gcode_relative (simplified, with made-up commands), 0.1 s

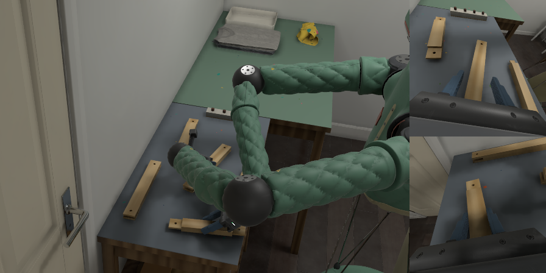R 639 327 25, 76 11 -65, 15 -99 0, 39. L 713 49 58, -22 -77 -59, -96 27 0, 62. Camera 434 1501 1156, 16 -81 -56, -97 -23 6

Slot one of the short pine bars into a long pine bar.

T1 G91 G1 X-0.2 Y-0.3 Z0.4 A0.0 B0.0 C0.0 S1.3
T2 G91 G1 X0.0 Y0.8 Z-10.6
